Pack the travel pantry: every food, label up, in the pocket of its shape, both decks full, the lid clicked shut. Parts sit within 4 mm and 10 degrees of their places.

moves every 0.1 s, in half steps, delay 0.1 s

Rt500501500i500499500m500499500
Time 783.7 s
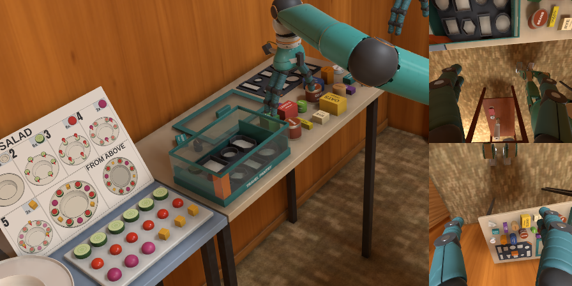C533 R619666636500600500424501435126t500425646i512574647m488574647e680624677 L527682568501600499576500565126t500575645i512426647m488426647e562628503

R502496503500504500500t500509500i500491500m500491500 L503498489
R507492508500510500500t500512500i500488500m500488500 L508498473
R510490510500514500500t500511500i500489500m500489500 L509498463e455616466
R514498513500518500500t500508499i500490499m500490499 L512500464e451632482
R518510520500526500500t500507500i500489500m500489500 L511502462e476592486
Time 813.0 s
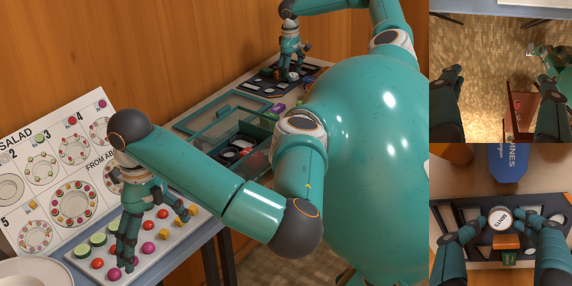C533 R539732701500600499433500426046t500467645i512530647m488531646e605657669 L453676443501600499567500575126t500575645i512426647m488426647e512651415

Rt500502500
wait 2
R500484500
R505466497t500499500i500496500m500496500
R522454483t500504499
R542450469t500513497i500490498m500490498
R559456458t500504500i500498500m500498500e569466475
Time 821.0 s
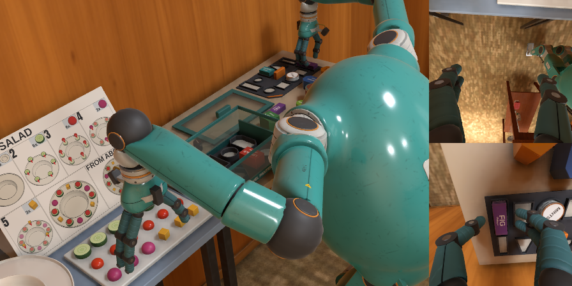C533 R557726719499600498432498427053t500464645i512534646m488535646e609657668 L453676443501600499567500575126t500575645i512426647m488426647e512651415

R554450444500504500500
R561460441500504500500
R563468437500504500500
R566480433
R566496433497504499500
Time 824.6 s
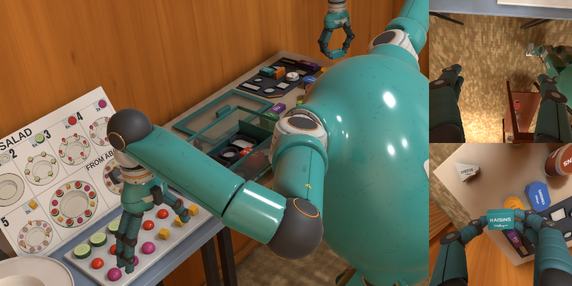C533 R575712696499600499404498471040t500471645i512529646m488529647e638645653 L453676443501600499567500575126t500575645i512426647m488426647e513651415

R448506530501558502500t500514496
R447514532501558502500i500489497
R447520532500558500500i500489498
R446526531502558499500e444518527
R448532530502558499500e445518524
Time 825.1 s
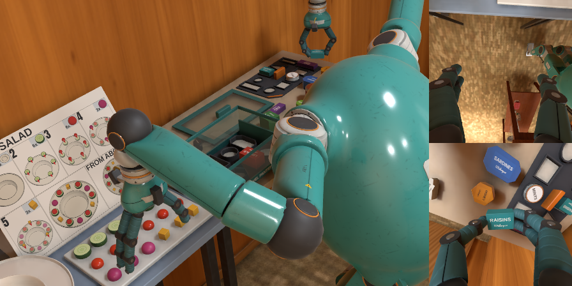C533 R560715704498600499403499526041t500471645i512529646m488529646e625651662 L453676443501600499567500575126t500575645i512426647m488426647e512651415

R450540529501556502500e446522522
R453548527501550502500
R465544520503536501500
R479540512502522499500
R492522507500512500500
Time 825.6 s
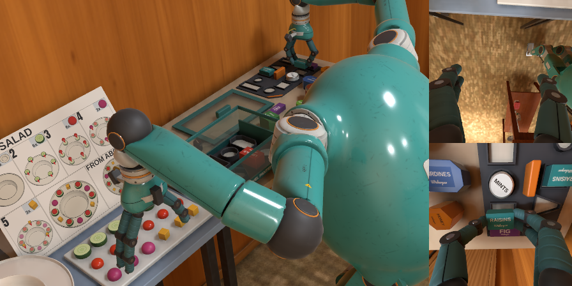C533 R548726711499600501424499565041t500471645i512529647m488529646e610657668 L453676443501600499567500575126t500575645i512426647m488426647e513651415

hold
R502500499501500502500
hold
hold
hold
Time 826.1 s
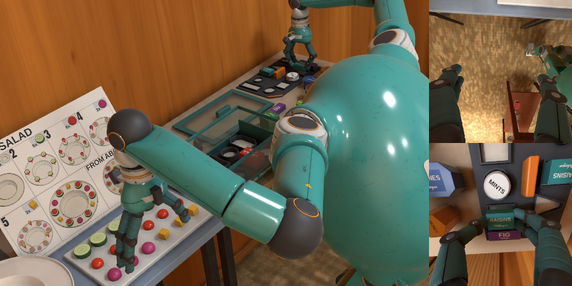C533 R547728711498600501426498567041t500471645i512529647m488529646e609658668 L453676443501600499567500575126t500575645i512426647m488426647e513651415

R498502501
R497504502497498499500
R497508502496498500500
R498510501
R500512500498500501500
R500512500
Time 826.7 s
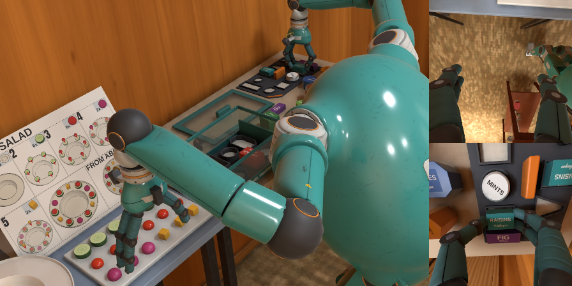C533 R547730712498600499425499567041t500471645i512529647m488529646e608659669 L453676443501600499567500575126t500575645i512426647m488426647e512651415

R500510500t500511497i500491498m500492498
R500506500t500504499i500497499m500497499
Rt500499500i500501500m500501500
R500502500t500498500i500502500m500502500
Rt500497500i500503500m500503500
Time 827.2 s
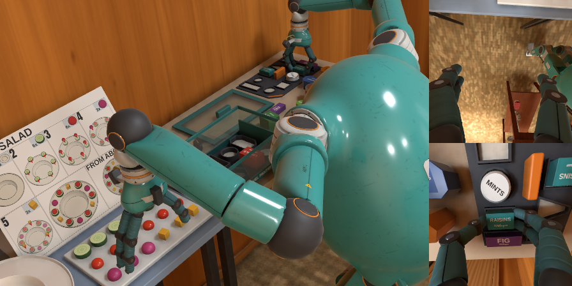C533 R547732712498600498425500567043t500469645i512530647m488530646e607660669 L453676443501600499567500575126t500575645i512426647m488426647e513651415

Rt500497500i500503500m500503500
hold
hold
Rt500499500
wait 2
R500480500
R503460498500496500500t500498500i500502500m500502500
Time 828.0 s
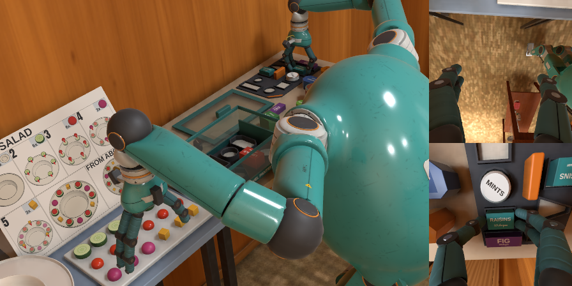C533 R547732712498600498425500567050t500466645i512533647m488533646e607660669 L453676443501600499567500575126t500575645i512426647m488426647e513651415

R514450488498484501500
R526452476495474503500
R533462470495468503500
R537478468495464503500
R538488465492464502500
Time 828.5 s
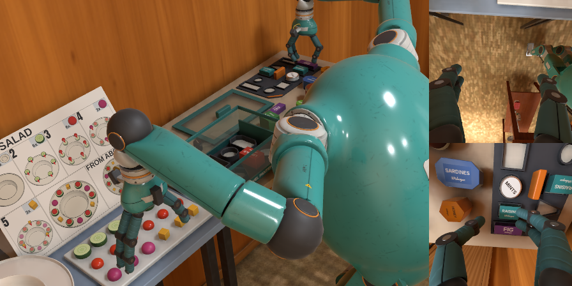C533 R552721707497600496415499553053t500464645i512534647m488535646e615655667 L453676443501600499567500575126t500575645i512426647m488426647e513651415

R539494464492464502500
R541498463492464502500
R542500460494468501500
R537500463496476500500
R532500471496484500500
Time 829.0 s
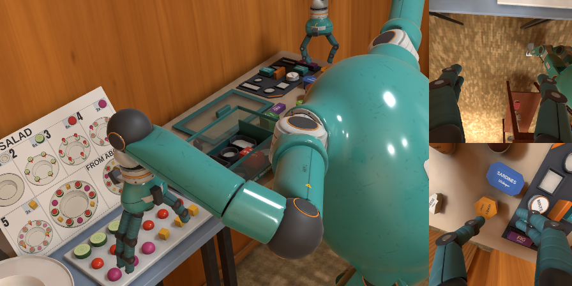C533 R563719697497599489402499522053t500464645i512535647m488535646e626651662 L453676443501600499567500575126t500575645i512426647m488426647e513651415

R519500485
hold
R500500500
hold
R500502500
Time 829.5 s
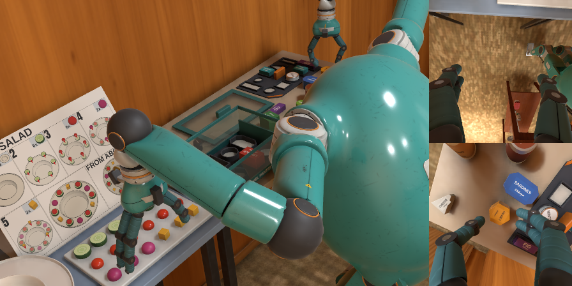C533 R567719693498599487401500515053t500464645i512535647m488535646e630649659 L453676443501600499567500575126t500575645i512426647m488426647e513651415

R502514499500502500500
R503526498501502502500
R502530499501502502500
R502526499t500504500i500496500m500496500
R500522500t500507500i500493500m500493500
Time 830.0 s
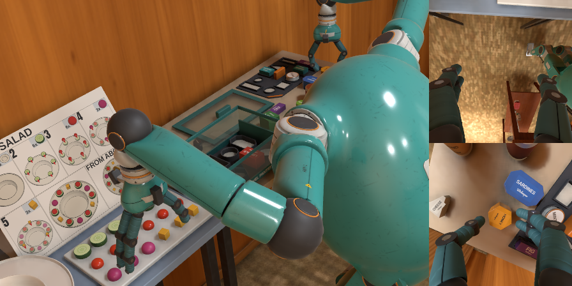C533 R568724693497599487401499516053t500464645i512535647m488535646e631650659 L453676443501600499567500575126t500575645i512426647m488426647e513651415

R500516500t500506499i500495499m500496499
Rt500502500i500497500m500498500
Rt500504500i500495500m500496500
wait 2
Rm500498500
Rt500511497i500491498m500492498
R500498500t500519494i500486496m500486496
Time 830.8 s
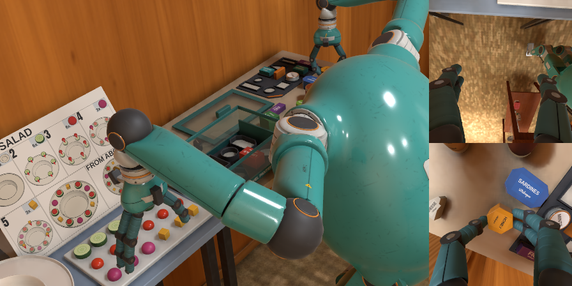C533 R568727693497599487401499516039t500471645i512528647m488528647e630651660 L453676443501600499567500575126t500575645i512426647m488426647e513651415

R500482500t500520493i500485495m500485496
R498462497t500519494i500484496
R487442482500494500500i500485496
R475430464500488500500t500517495m500487497
R461436444500480500500i500486496
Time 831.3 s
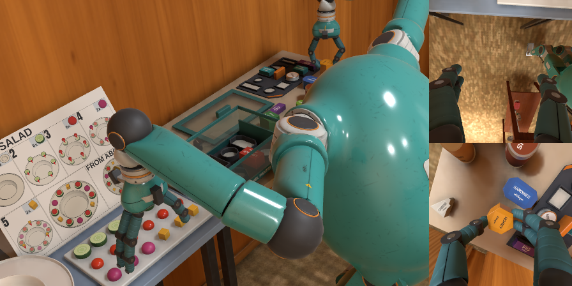C533 R566718690497599487401499513037t500473645i512527647m488527646e631649659 L453676443501600499567500575126t500575645i512426647m488426647e513651415

R452448431498474501500
R447456422498472501500e477492508
R446460420500472500500t500516495
R445462419500472500500m500488497
R445464419497472499500i500487496
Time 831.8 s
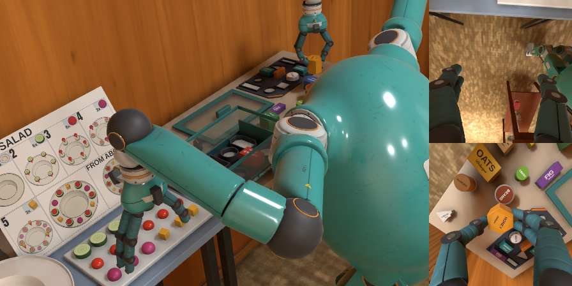C533 R553704670500599488401499488037t500473645i512527647m488527646e627647660 L453676443501600499567500575126t500575645i512426647m488426647e512651415

R445468419497472499500
R444470417498470501500
R443472415498470501500e432496518
R443474415498472501500e426490515
R443476415498472501500
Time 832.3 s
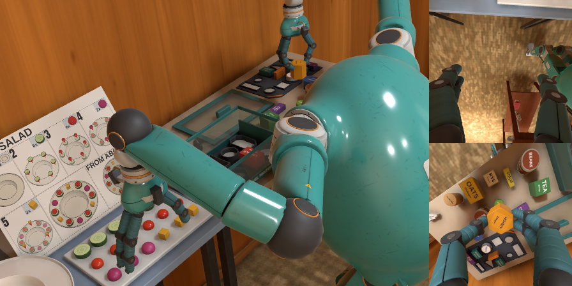C533 R538696646504599488408499461037t500473645i512527646m488527646e612647666 L453676443501600499567500575126t500575645i512426647m488426647e512651415

R443476415498470501500
R445480414500470500500
R445482414500470500500
R442486413498470501500
R442488413498470501500e398488477
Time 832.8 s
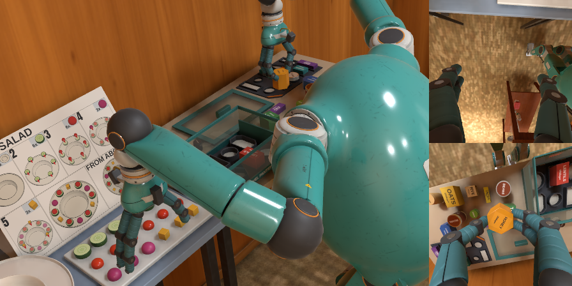C533 R523690623508599490423499437037t500473645i512527646m488527646e586645667 L453676443501600499567500575126t500575645i512426647m488426647e512651415

R442490413498470501500e397488469
R444494412498470501500e401494464
R444500412498470501500e401498455
R443506415500470500500e407498449
R443512415500470500500e410502443
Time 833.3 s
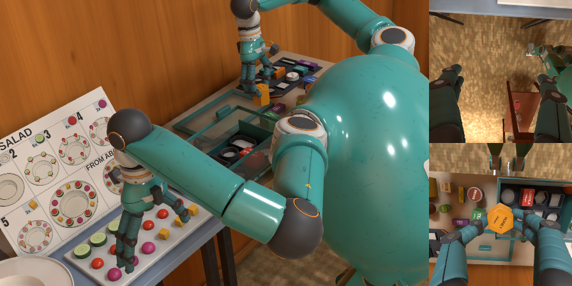C533 R508689598511599492444499417037t500473645i512527646m488527646e557643657 L453676443501600499567500575126t500575645i512426647m488426647e512651415

R445518414498470501500e414510438
R447530418499470503500e422514436
R450540420499472503500e431518435
R455554429498476501500e441526441
R461568439500480500500e449538446
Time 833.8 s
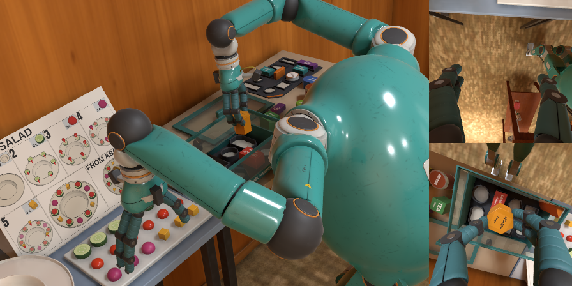C533 R493697575513599495469499405037t500473645i512527646m488527646e534646639 L453676443501600499567500575126t500575645i512426647m488426647e513651415

R470580455501484502500e461546460
R480584468499490503500e474548474
R491568484498494501500e487538489
R497546495
R499524498
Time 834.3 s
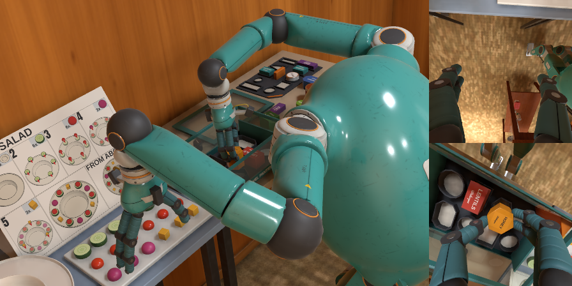C533 R487717566513599496480499402037t500473645i512527646m488527646e524657629 L453676443501600499567500575126t500575645i512426647m488426647e512651415

R500508500
hold
hold
hold
R503502498501502502500
R506506494502502503500
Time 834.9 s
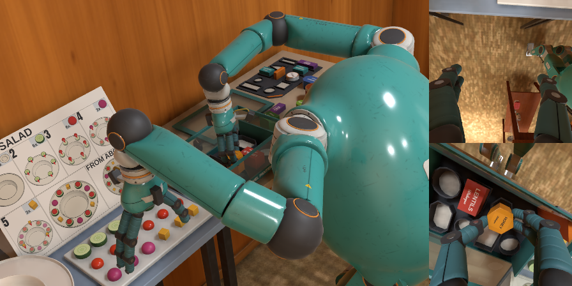C533 R487719566513599496480499402037t500473645i512527646m488527646e524659629 L453676443501600499567500575126t500575645i512426647m488426647e512651415

R506508494504502502500
R502508496
R499510498
R500512500
R502510499
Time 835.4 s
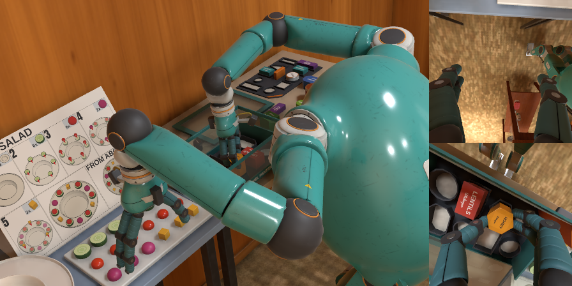C533 R488721565511599498479500402037t500473645i512527646m488527646e524660629 L453676443501600499567500575126t500575645i512426647m488426647e512651415

R502510499
R500510500
R500510500
R500510500
R500512500t500511497i500490498m500491498
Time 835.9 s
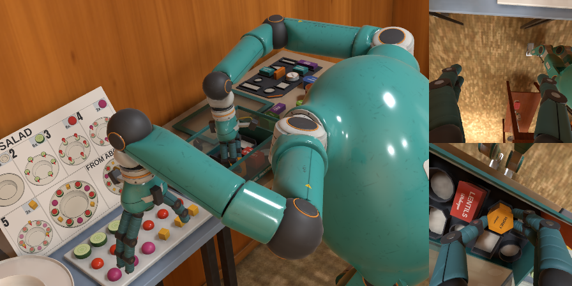C533 R488724565511599498479500402037t500473645i512527646m488527646e524662629 L453676443501600499567500575126t500575645i512426647m488426647e512651415

Rt500503499i500497499m500497499
R500502500t500499500i500501500m500501500
Rt500498500i500503500m500503500
Rt500497500i500503500m500504500
Rm500503500
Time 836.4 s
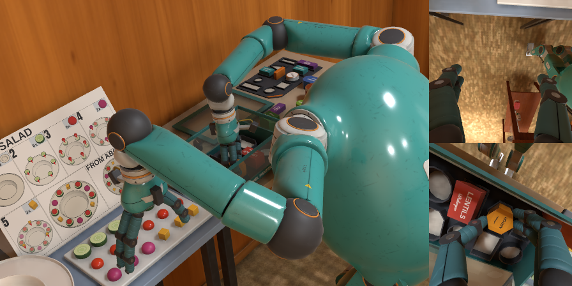C533 R488726565511599498479500402041t500470645i512529646m488529646e524662629 L453676443501600499567500575126t500575645i512426647m488426647e512651415

Ri500502500
hold
Rt500499500
Ri500501500
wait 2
R500480500
R501458502t500495500i500504500m500504500
R503434510501504502500
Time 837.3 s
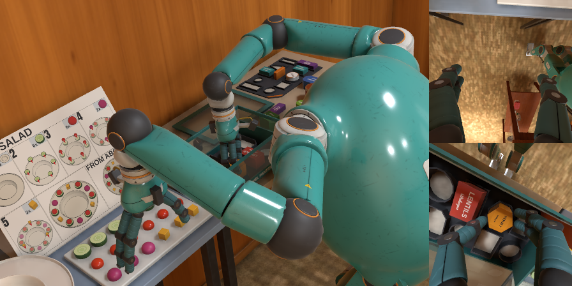C533 R489723565511599498479500402046t500468645i512531646m488531646e524662629 L453676443501600499567500575126t500575645i512426647m488426647e512651415

R507418521500508500500i500504500m500504500e516450516
R518418545501514497500e530448533
R528432567502522495500
R536448583503526494500
R540464590503528494500
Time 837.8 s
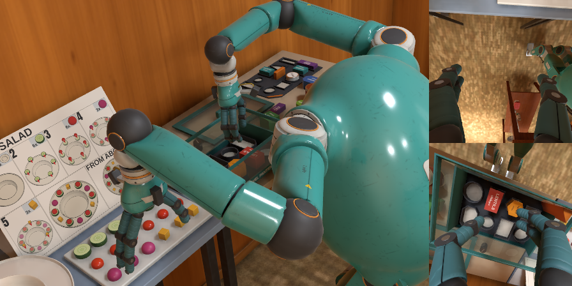C533 R493703577512599497466501406055t500463645i512535646m488535646e531650637 L453676443501600500567500575126t500575645i512426647m488426647e513651415

R541478594502530495500
R542488595501532493500e574492562
R543498597502532492500e575496556
R542508598502532492500e577500551
R542522595501532493500e577510546
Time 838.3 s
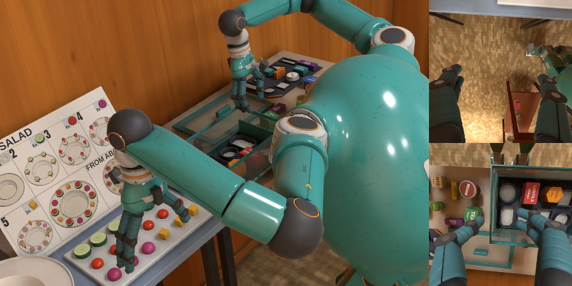C533 R505699603517598494440505420055t500463645i512535646m488535646e550647654 L453676443501600500567500575126t500575645i512426647m488426647e513651415

R540530590501530493500e574518541
R535550579501526493500
R526562563502520495500
R515558540501512497500
R507546517
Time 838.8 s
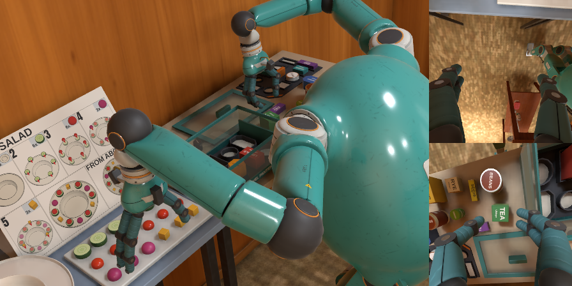C533 R514711624520597489423509437055t500463645i512535646m488535646e568654665 L453676443501600500567500575126t500575645i512426647m488426647e512651415

R502526503
hold
hold
hold
R501518497501502502500
R500536496
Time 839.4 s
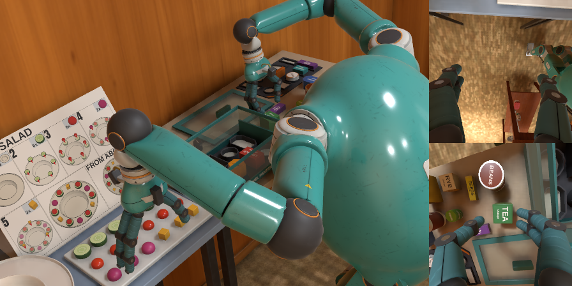C533 R514716625520597489422509438055t500463645i512535646m488535646e570657666 L453676443501600499567500575126t500575645i512426647m488426647e512651415

R501542497
R501538497t500504500i500496500m500496500
R500530500t500507500i500494500m500494500
R500520500t500506500i500496500m500496500
R500510500t500502500
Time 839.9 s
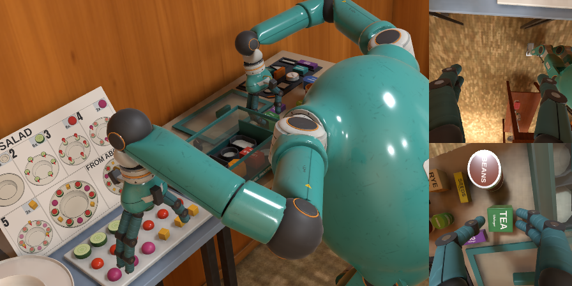C533 R514726625519598489422509438050t500466645i512533646m488533646e569662666 L453676443501600499567500575126t500575645i512426647m488426647e512651415

Rt500504500i500495500m500496500
hold
R500500500t500504500i500495500m500496500
Ri500497500
Rt500512497i500491498m500492498
R500498500t500519494i500486496m500486496
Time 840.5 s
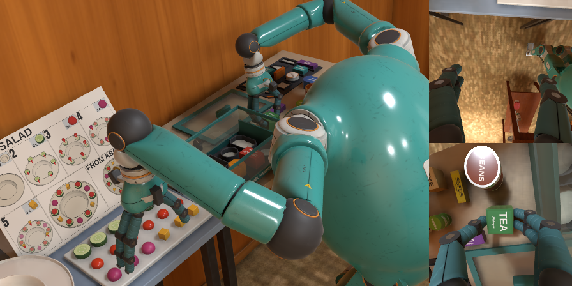C533 R514727625519598489422509438041t500470645i512529647m488529647e569663666 L453676443501600499567500575126t500575645i512426647m488426647e512651415

R500480500t500520494i500485496m500486496e502482499
R499458498i500484496m500485496
R495432496500502500500t500517495i500485496m500486497
R492410491500506500500i500486496
R487400477502514499500t500516495m500487497
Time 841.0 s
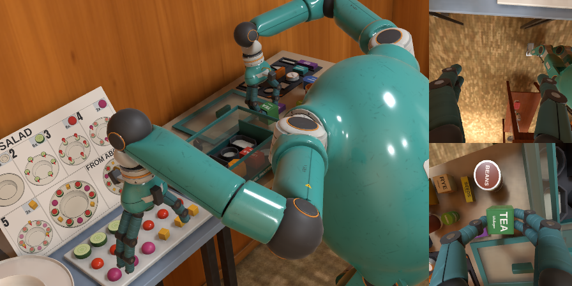C533 R514715624519598489421509439039t500472645i512528647m488528646e569658666 L453676443501600499567500575126t500575645i512426647m488426647e512651415

R479404463501520497500t500515496i500487497
R470418450501528497500e463452475
R467432441501534497500m500488497e458454471
R464450436501536497500e455462468
R464466436501538497500
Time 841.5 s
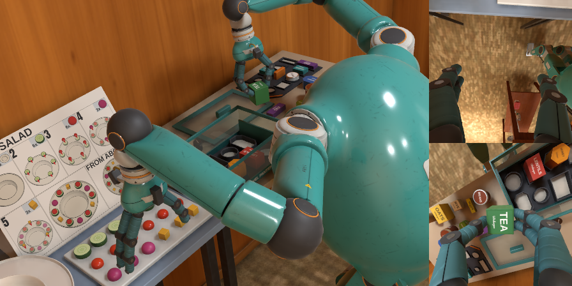C533 R507693611517597486409511461039t500472645i512528647m488528646e561645660 L453676443501600499567500575126t500575645i512426647m488426647e512651415

R462478437501538497500
R462488437501538497500
R464498436498538497500t500514496i500488497
R464502436498536497500
R464508436501536497500
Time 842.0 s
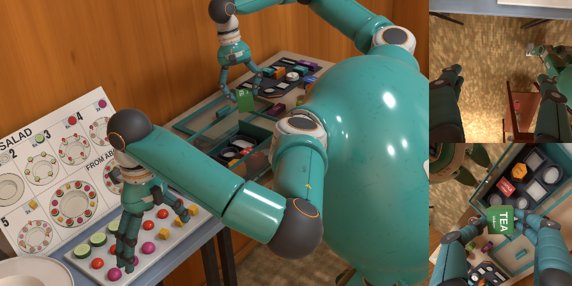C533 R497689593515597481401515496039t500472645i512528647m488528646e549639651 L453676443501600499567500575126t500575645i512426647m488426647e512651415

R464514436501538497500e463490463
R464520436499538498500e466492464
R465524437499536498500e467498466
R465532437499536498500e463506463
R464536436499538498500e464506461
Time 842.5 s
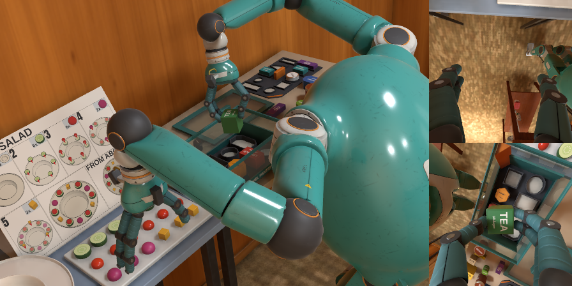C533 R487694575511597477406518530039t500472645i512528647m488528646e538638640 L453676443501600499567500575126t500575645i512426647m488426647e512651415

R464544436497538499500e463510459
R465556437496536498500e464520461
R468564443497532499500
R473572449499528498500
R484566468499518498500
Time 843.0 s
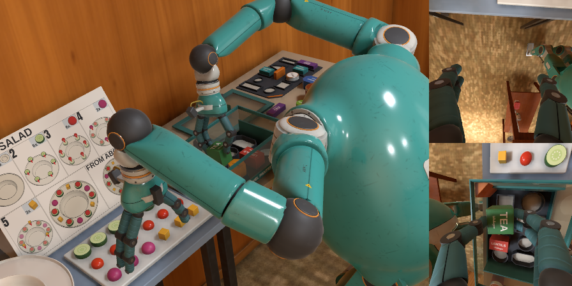C533 R477709558504596473422520559039t500472645i512528647m488528646e528642629 L453676443501600499567500575126t500575645i512426647m488426647e513651415

R492548486498510501500
R498524497
hold
hold
hold
hold
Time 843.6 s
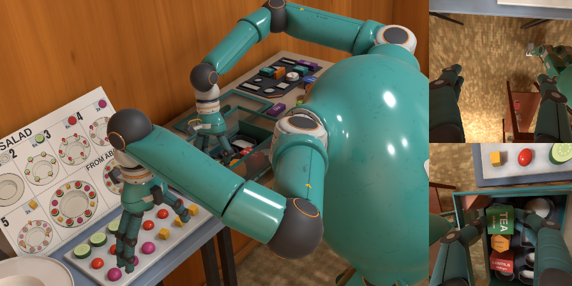C533 R476718555502596472426521564039t500472645i512528647m488528646e524648625 L453676443501600499567500575126t500575645i512426647m488426647e513651415

R499504503
R498508505502500499500
R498510504
R498510501
R500512500
